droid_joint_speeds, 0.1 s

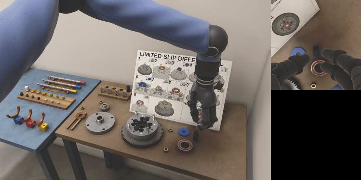R joints 117 29 106 87 62 24 -38, 463 -946 904, 0 0 -100, -99 -16 0, 21, tips 0 -23 177, 15 21 178, -15 21 178. Torso joints 617. Base. Camera -131 -587 1524, 81 -15 -57, -22 -97 -6

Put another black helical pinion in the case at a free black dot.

[-0.06, -0.06, 0.00, 0.10, -0.05, -0.16, -0.13, 0.86, 0.000, 0.000, 0.000, 0.000, 0.000, 0.000, 0.000, 0.000, 0.000, 0.000, 0.000, 0.000, 0.00]
